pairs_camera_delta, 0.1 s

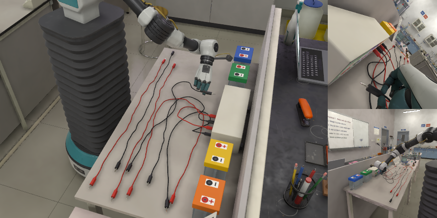R 186 -72 1512, -16 85 50, -13 48 -87, 0, tips 17 36 107, 19 54 108, 6 44 67, -10 42 60, -21 41 54. Base. Camera 1019, 0 -74 -67

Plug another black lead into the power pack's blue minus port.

position x=-18 y=+40 z=-33 rotation rx=-3.7 ry=+7.5 rz=+2.5 thumb thumb_x=+0 thumb_y=+3 thumb_z=-2 index index_x=+1 index_y=-2 index_z=-1 middle middle_x=+0 middle_y=+0 middle_z=+0 ring ring_x=+0 ring_y=+0 ring_z=-1 little little_x=+0 little_y=+0 little_z=+0 | base forward=+0 left=+0 turn_left=+0.0
